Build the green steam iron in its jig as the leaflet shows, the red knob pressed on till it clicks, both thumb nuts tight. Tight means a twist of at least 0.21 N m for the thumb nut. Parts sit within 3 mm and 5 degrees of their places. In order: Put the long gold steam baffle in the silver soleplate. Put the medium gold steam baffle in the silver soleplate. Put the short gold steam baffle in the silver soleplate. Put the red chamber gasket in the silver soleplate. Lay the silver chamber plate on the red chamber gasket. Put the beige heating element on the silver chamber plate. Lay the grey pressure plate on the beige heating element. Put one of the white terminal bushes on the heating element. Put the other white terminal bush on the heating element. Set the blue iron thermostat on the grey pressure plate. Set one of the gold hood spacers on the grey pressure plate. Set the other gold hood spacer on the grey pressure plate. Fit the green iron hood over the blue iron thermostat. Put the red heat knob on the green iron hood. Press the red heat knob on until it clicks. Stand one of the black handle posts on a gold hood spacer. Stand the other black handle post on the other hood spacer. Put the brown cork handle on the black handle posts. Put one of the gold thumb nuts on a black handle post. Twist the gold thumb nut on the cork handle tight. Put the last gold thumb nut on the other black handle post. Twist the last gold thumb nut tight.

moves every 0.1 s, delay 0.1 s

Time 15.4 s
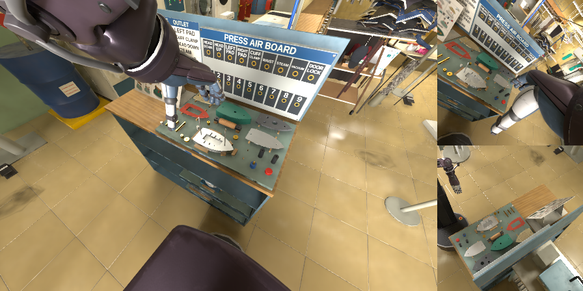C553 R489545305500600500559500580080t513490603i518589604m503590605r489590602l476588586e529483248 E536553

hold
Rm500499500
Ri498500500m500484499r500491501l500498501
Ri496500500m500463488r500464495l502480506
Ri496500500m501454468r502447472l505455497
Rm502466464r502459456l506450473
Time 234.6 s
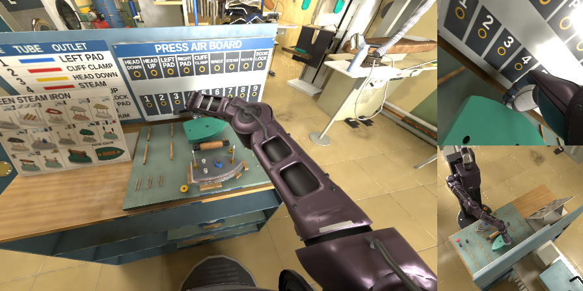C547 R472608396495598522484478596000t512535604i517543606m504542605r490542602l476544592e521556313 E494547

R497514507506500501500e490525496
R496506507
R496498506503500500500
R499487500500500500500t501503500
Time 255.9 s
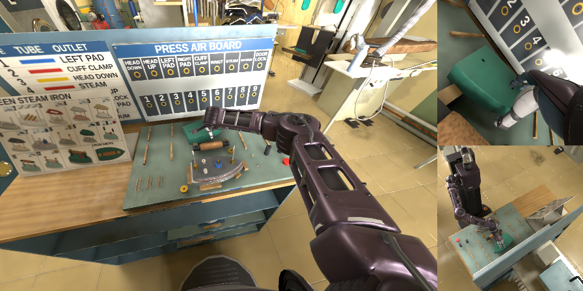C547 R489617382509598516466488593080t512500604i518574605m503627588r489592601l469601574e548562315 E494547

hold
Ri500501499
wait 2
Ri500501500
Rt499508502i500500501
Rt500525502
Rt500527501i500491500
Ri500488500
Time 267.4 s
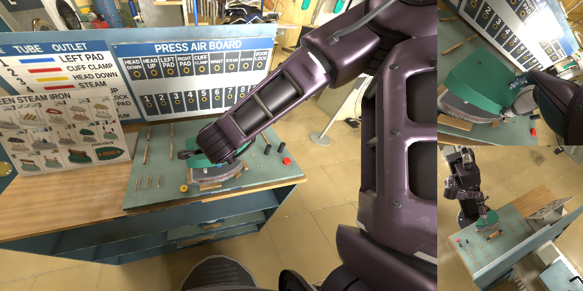C547 R502589324508599510501490600068t509516607i518568606m503627588r492595601l482537583e551506299 E494547

R499499498t503510500r500501500
Rt504510500r495496501
R499499499500500500500
hold
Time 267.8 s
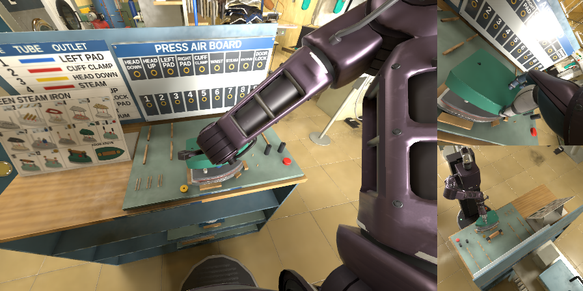C547 R502589323508599509501491600069t511516608i518568606m503627588r489594601l484532579e552506299 E494547

hold
hold
R500499499501498502500
R500498498501497503500
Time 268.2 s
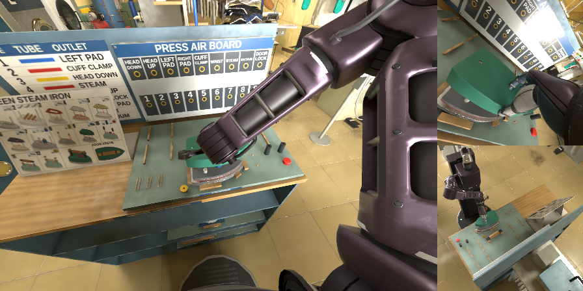C547 R502589324507599509501490600069t511516608i518568606m503627588r489593601l484532579e553506299 E494547

R501499498501496503500
R500499499501497503500
hold
hold
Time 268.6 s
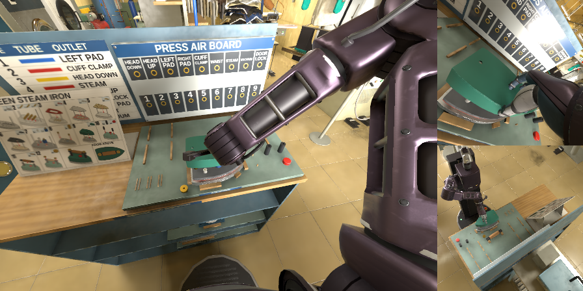C547 R502589323502599511497489599069t511516608i518568606m503627588r489593601l484532579e556507299 E494547

hold
R499499499501498497500
R499499499501496496500
R499499499500497496500
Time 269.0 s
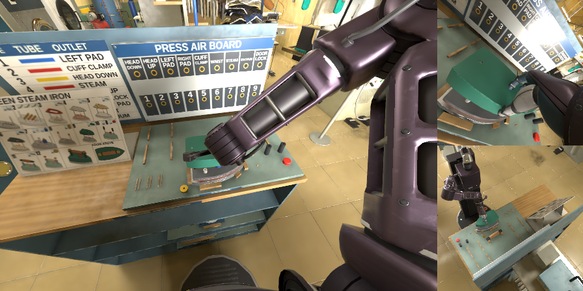C547 R502589323505599511494489599069t511516608i518568606m503627588r489593601l484532579e555507299 E494547

hold
hold
hold
R499502500e497499501
